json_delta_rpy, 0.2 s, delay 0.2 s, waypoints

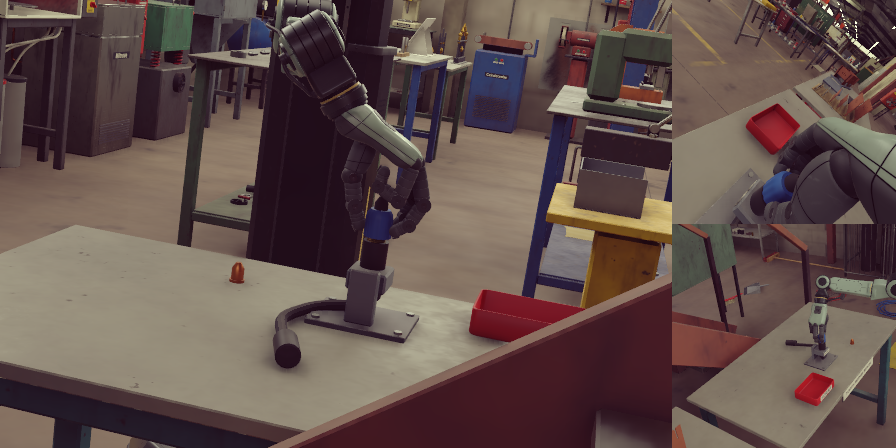R 684 430 144, 0 0 -100, -36 93 0, 32, tips 20 30 149, 31 81 150, 8 81 150, -14 52 67. Camera 2093 900 458, -91 -35 -21, -38 92 13

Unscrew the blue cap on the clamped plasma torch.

{"arm": {"position": {"x": 0.0, "y": 0.4, "z": -0.5}, "rotation": {"roll": 0.0, "pitch": 0.1, "yaw": 0.3}, "grip": 0.37, "thumb": {"thumb_x": -1.2, "thumb_y": -6.7, "thumb_z": 0.0}, "index": {"index_x": -0.1, "index_y": 7.2, "index_z": 0.0}, "middle": {"middle_x": 0.0, "middle_y": 6.6, "middle_z": 0.0}, "ring": {"ring_x": 0.0, "ring_y": -2.0, "ring_z": 4.0}}}
